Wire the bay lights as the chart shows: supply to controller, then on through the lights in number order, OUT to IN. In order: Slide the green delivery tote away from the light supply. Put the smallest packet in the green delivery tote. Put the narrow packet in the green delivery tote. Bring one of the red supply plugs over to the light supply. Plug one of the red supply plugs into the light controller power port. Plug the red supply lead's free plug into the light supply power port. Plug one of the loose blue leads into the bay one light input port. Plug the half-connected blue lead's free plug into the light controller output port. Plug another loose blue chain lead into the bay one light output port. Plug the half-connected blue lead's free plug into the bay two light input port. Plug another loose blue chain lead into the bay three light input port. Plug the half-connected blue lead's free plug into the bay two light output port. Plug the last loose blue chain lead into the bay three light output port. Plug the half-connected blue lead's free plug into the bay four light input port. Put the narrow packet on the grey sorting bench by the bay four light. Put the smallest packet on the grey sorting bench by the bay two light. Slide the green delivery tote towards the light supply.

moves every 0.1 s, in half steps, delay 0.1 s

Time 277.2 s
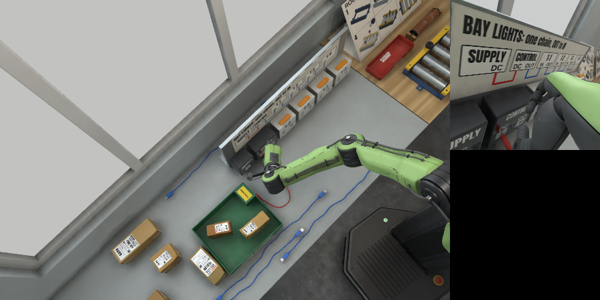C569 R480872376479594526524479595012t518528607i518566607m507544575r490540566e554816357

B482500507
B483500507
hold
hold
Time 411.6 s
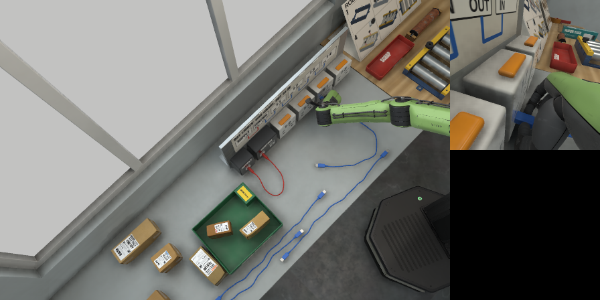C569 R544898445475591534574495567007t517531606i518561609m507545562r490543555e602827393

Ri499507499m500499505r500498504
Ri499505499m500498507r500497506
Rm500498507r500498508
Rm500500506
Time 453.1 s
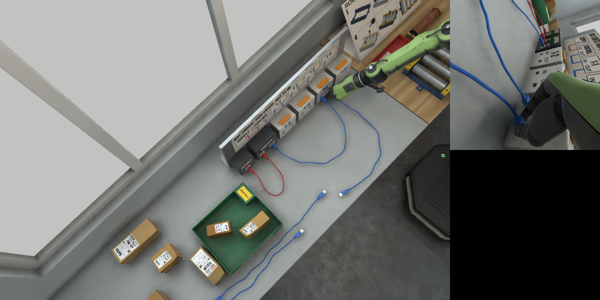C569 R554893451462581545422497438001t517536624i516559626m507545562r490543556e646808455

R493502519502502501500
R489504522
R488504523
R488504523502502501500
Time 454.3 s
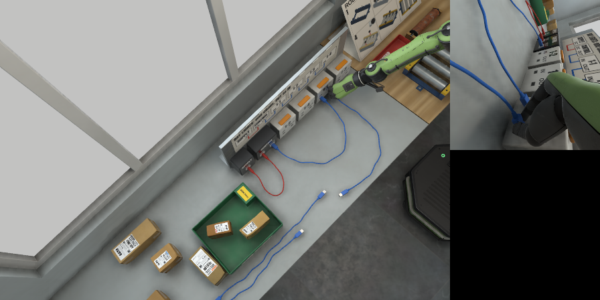C569 R553893452461581544422496438001t521536623i517559626m507545562r490543556e646809454

R503504507504502498500
R505504503
R505502503501502498500
hold
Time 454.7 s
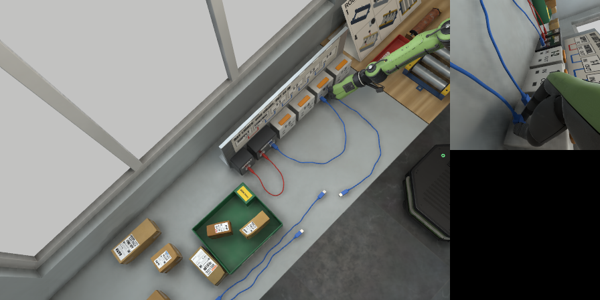C569 R554893452462581545422498438001t518537623i516560626m507545562r490543556e647808455

R502502504
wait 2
R501502505
R502502508
hold
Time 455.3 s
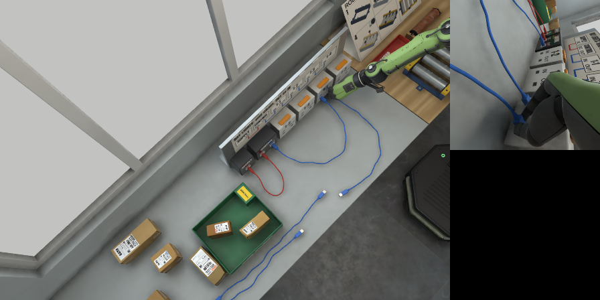C569 R554893452462581545422497438001t518537623i516560626m507545562r490543556e647808455

R501502510
R499502513
R498502515502502501500
R495502516
R494504518502502501500
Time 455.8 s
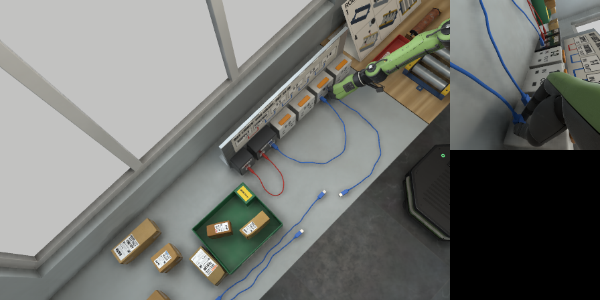C569 R554893452462581545422497438001t519537623i516560626m507545562r490543556e646808455

R493504519
R492504521502502501500
R491504523502502501500
R490504524
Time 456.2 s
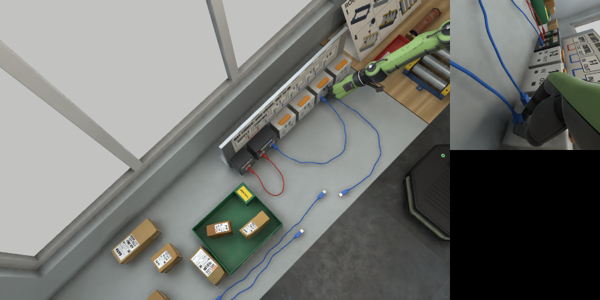C569 R553893452461581544422496438001t520536623i516559626m507545562r490543556e646809454

hold
hold
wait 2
R489506522
hold
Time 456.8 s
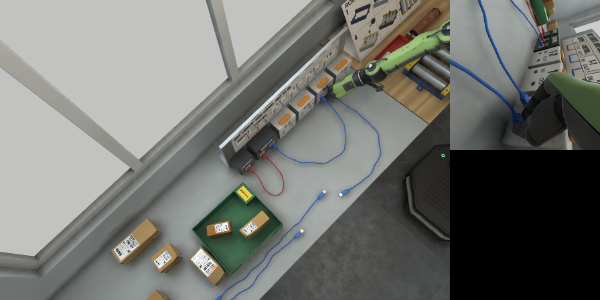C569 R553893452461581544422496437001t521537623i517559626m507545562r490543556e646809454

hold
R494506515
R497506510
R501504505501502498500
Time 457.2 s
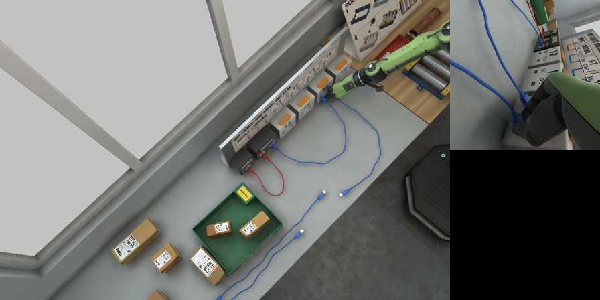C569 R553893452461581544422497438001t520537623i516559626m507545562r490543556e646808454

R506504501501502498500
R506504501501502498500
R504502500
hold
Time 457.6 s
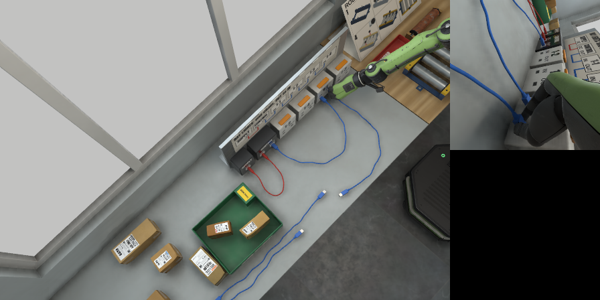C569 R554893452462581545421498438001t518537623i516560626m507545562r490543556e647808455

hold
Rt502527488i506469485
Rt501509497i502489497
Rt500499500i500501500
Rt500498500i500502500
Rt500497500i500503500
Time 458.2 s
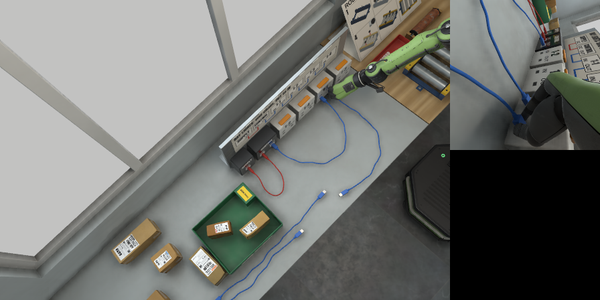C569 R554893452462581545421498438004t519535624i516562627m507545562r490543556e647808455

Rt500497500i499503500
R502500501
Ri500501499m500500501r500500501
Rt498499500i500500499m500499505r500498505
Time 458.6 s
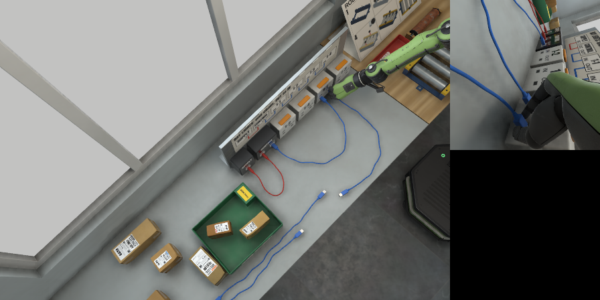C569 R554893452463581545421498438008t518532624i515565626m507545562r490543556e647808455

Ri500499499m500499504r500499505
R500496500t498499501m500497505r500499505
R500484500m500498504r500499504
R502470501499500497500t499499500i500499500r500499503
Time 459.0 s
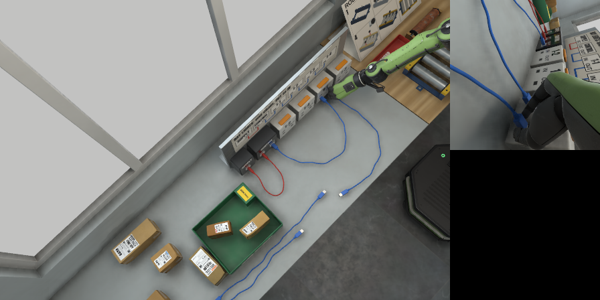C569 R554893452463581545421498438008t516531624i515565625m507542568r490541562e646806456

R504456498497500493500m500500502
R508454491498500492500m500500502r500500501
R507466488507492492500t499500500m500500502r500500501
R504484489514484497500r500500501
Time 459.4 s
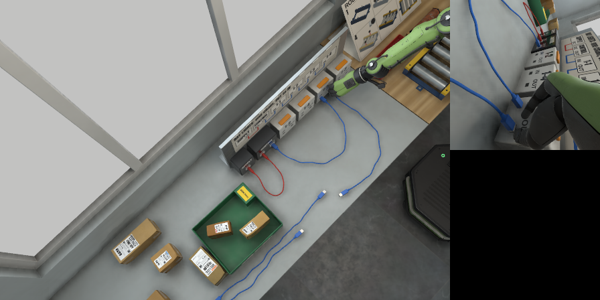C569 R555885451466583544422501438008t516530624i515564625m507542571r490540565e641793459

R504496493514482499500m500501502r500500501
R504500498512486500500
R503500499
Rm499501501
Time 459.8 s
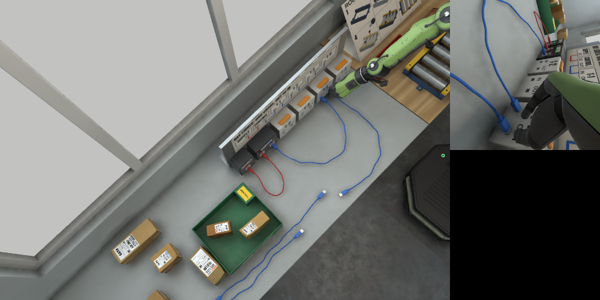C569 R556884450462579548429508430008t515530624i515564625m507542573r490540566e641792459

R501498498500500500500m499501501
hold
R500502500t500496500i500503500
R498516503495502504500m500500501
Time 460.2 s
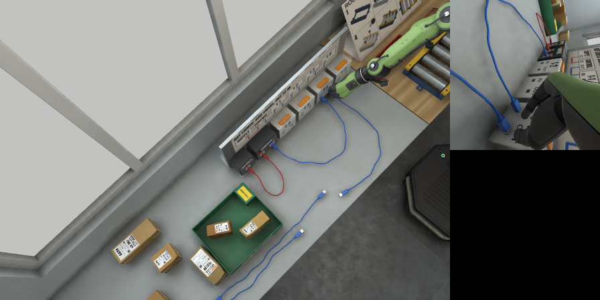C569 R556884450462579548429508430009t515530624i515564625m506543574r490540566e641792459

R494532506491506507500
R494540506493506508500
R495538504496504507500
R496530502
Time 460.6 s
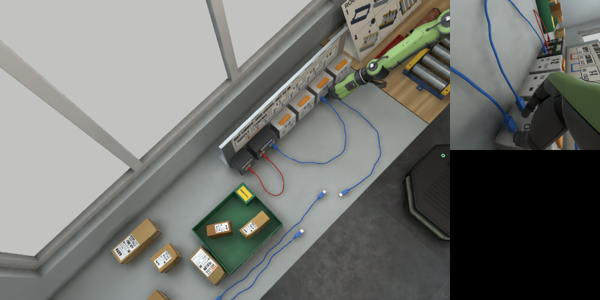C569 R555890451460579546427502432014t515526624i515567625m506543575r490540566e646804457

R498522499498502503500
R498512499
hold
hold
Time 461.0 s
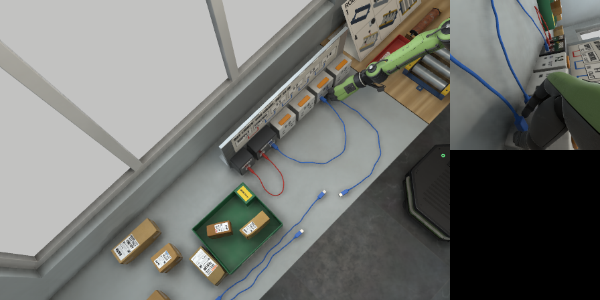C569 R554894451459579545426500433014t515526624i515567625m506543575r490540566e647808455

hold
Rt500505500i500495500
hold
Ri500495500
Rt500504500i500495500
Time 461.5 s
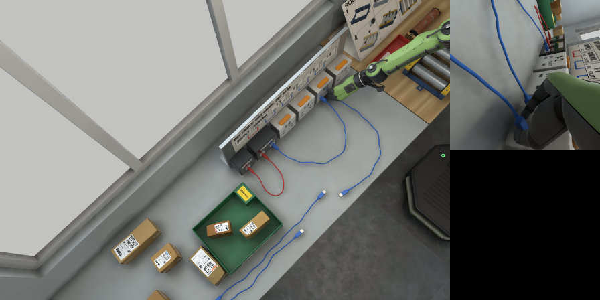C569 R554894451459579545426500433007t515531624i516562626m506543575r490540566e647808455

Ri500495500
Rt500503500i500499499
Rt500502500i501496499
Rt501508498i502490497m500500498r500500499
Rt502514495i503484494m500500497r500500497
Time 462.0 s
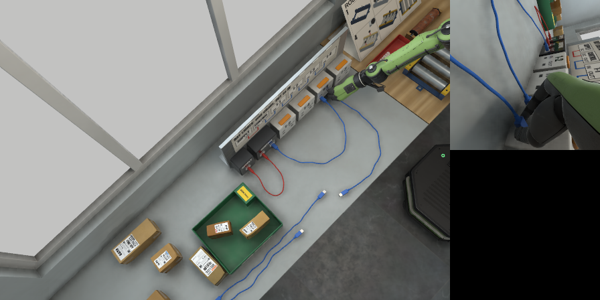C569 R554894451459579545426500433004t515533624i516560626m506543575r490540566e647808455

Rt502516494i503483493m500500497
R501500498t502517494i503483494m500500497r500500497
Rm500500497r500500497
Rm500500497
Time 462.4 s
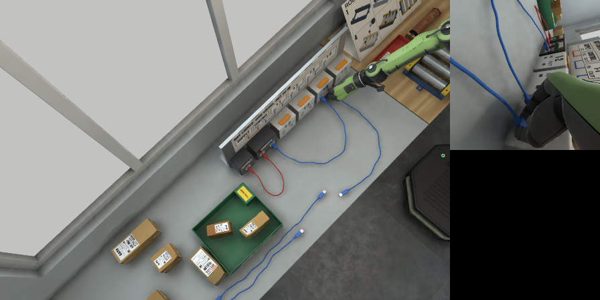C569 R554894451459579545426500433002t515534624i518558625m506543570r490540562e647808455

Rm500500497r500500497
hold
Rm500500497r500501497
hold
R503498499498500499500t504527489i503475488m500501497r500501499
R502496501494498499500t505536482i505465480r500501499
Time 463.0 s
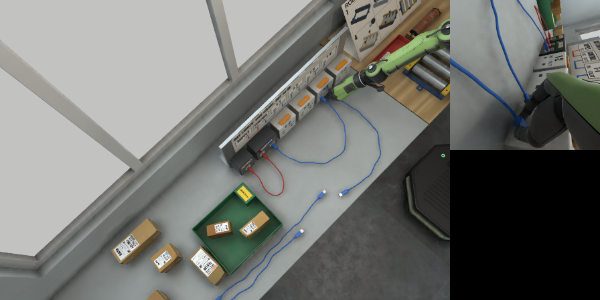C569 R554894451459579545426500433002t515533624i518558626m506544565r490541557e647808455

R501494503491498499500t506537481m500501498
Rr500501499
R501496503i508464479
R497498505
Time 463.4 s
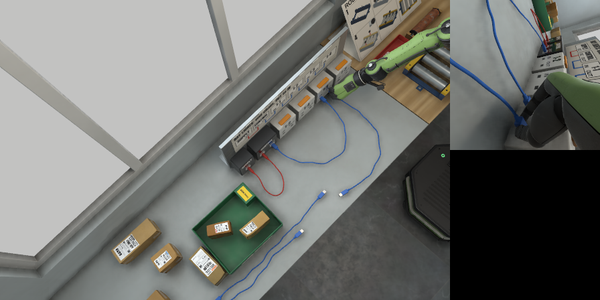C569 R554893451459581541426497432002t515535624i516558625m506545563r490542556e647807456

R496498507
R495498509
R494500510502500501500
R493500512
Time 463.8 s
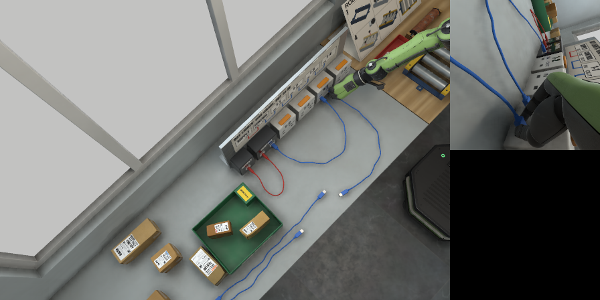C569 R554893451458581541427497432002t516535624i516558625m506545563r490543556e647808455

R492500514501502503500
R491500515
R490500517
R489500519
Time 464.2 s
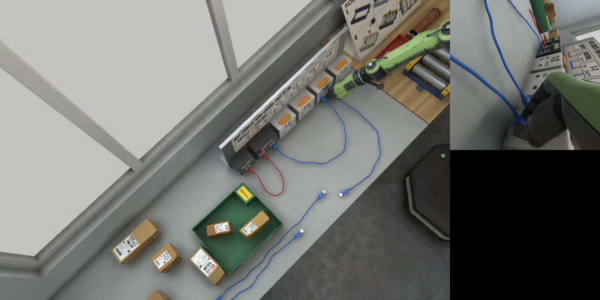C569 R554893452458581540427496432002t518535624i516558625m506545563r490543556e646808455

R488500521
R488502521503502502500
R488502521
R489502522
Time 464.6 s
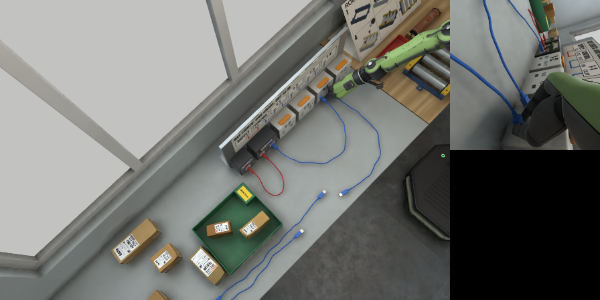C569 R553893452457581541427495432001t521535624i516558625m506545563r490543556e646809454

R489502522502502501500
hold
R489504519
hold
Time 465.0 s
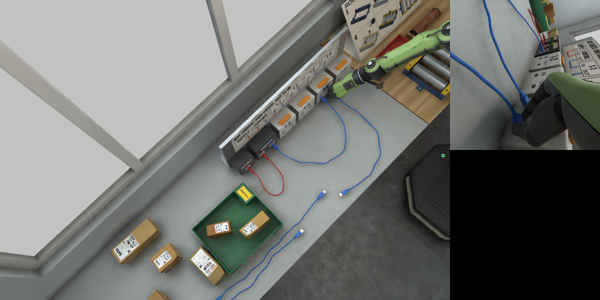C569 R553893452457581540427495432001t521535623i516558625m506545563r490543556e646809454

hold
R494504515
R498504508501502498500
R501502505501502498500
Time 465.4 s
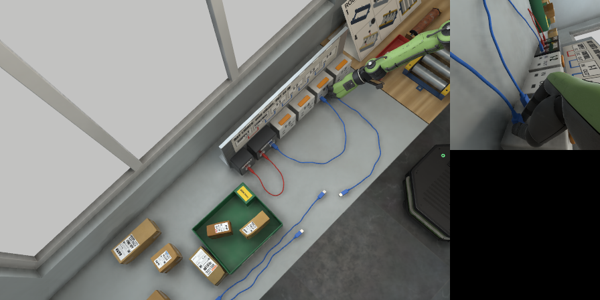C569 R553893452457581541427495432001t521535623i516558625m506545563r490543556e646808455

R503502502501502498500
R503502502
hold
R502500501500500500500
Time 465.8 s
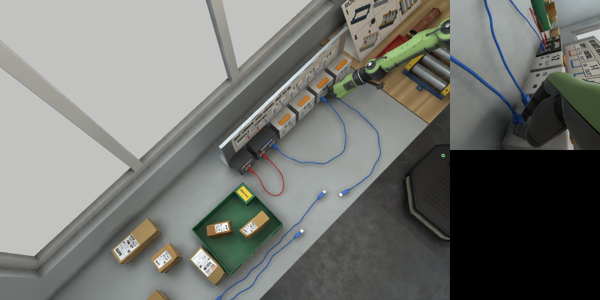C569 R554893452458581541426497433001t519536623i516559626m506545563r490543556e646807455

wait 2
R501500505
R500500507
R500500507
R499500509
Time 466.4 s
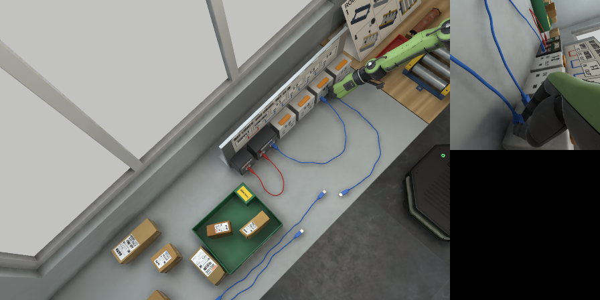C569 R554893452458581541427496432001t519536623i516559626m506545563r490543556e646807455

R498500511
R497500512502502501500
R496502514
R494502515
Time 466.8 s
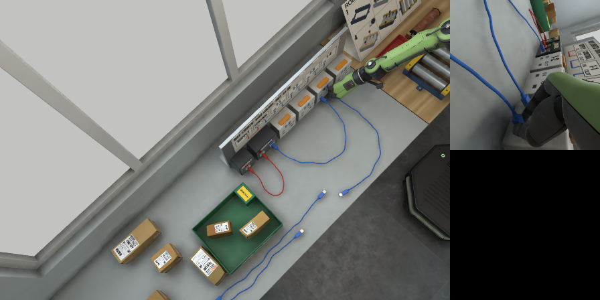C569 R553893452458581541427496432001t520536623i516558626m506545563r490543556e646808455

R492502516502502501500
R490502520502502501500
R489502522
R489502522503502502500
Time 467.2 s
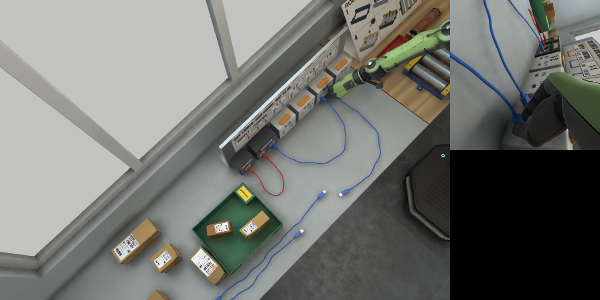C569 R553893452457581540427495432001t521536623i516558626m506545563r490543556e646808454

hold
hold
R489504522502504501500
hold
hold
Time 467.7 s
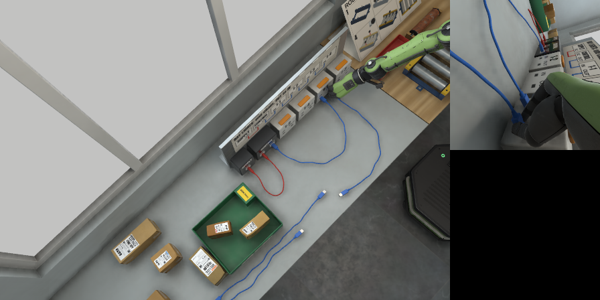C569 R553893453457581540427495432001t522536623i516558626m506545563r490543556e646809454

R494504515503502499500
R499504509
R501504505501502498500
R505502503501502498500
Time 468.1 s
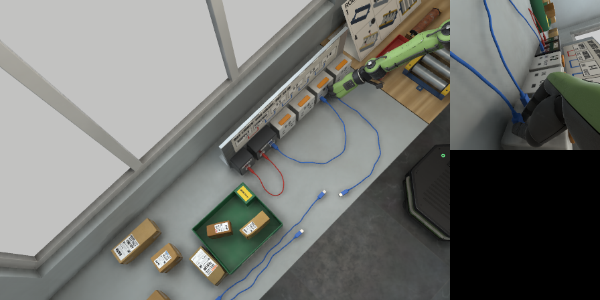C569 R553893453458581541427496432001t521536623i516559626m506545563r490543556e646808455

R505502503501502498500
R503502502
hold
hold
